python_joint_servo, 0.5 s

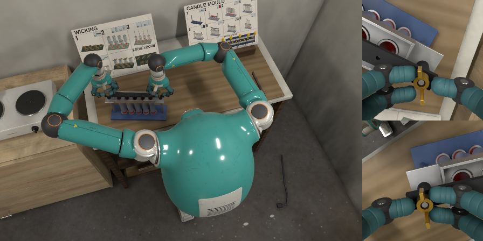R joints 108 19 -62 95 -83 100 -142, 339 108 1049, 0 1 -100, 46 89 1, 13, tips 0 -16 130, 12 14 131, -12 14 131. L joints 112 94 -91 111 -71 87 137, 413 351 1053, 1 0 -100, -14 99 0, 14, tips 0 17 130, 12 -14 131, -12 -14 131. Torso joints 468. Base. Camera -417 200 2193, 46 -11 -88, -27 -96 -2
right.servo_j([1.892, 0.337, -1.088, 1.664, -1.448, 1.740, -2.487])
right.gripper.move(0.013)
right.move_thumb(0.000, -0.016, 0.130)
right.move_index(0.012, 0.014, 0.131)
right.move_middle(-0.012, 0.014, 0.131)
left.servo_j([1.960, 1.641, -1.591, 1.943, -1.245, 1.515, 2.390])
left.gripper.move(0.014)
left.move_thumb(0.000, 0.017, 0.130)
left.move_index(0.012, -0.014, 0.131)
left.move_middle(-0.012, -0.014, 0.131)
torso.move(0.468)
base.move(0.000, 0.000, 0.000)

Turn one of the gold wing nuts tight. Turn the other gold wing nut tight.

right.servo_j([1.916, 0.344, -1.134, 1.654, -1.418, 1.693, -1.481])
right.gripper.move(0.007)
right.move_thumb(0.000, -0.013, 0.130)
right.move_index(0.012, 0.007, 0.130)
right.move_middle(-0.012, 0.012, 0.131)
left.servo_j([1.870, 1.623, -1.505, 1.930, -1.260, 1.529, 1.354])
left.gripper.move(0.007)
left.move_thumb(0.000, 0.015, 0.129)
left.move_index(0.012, -0.012, 0.130)
left.move_middle(-0.012, -0.007, 0.130)
torso.move(0.471)
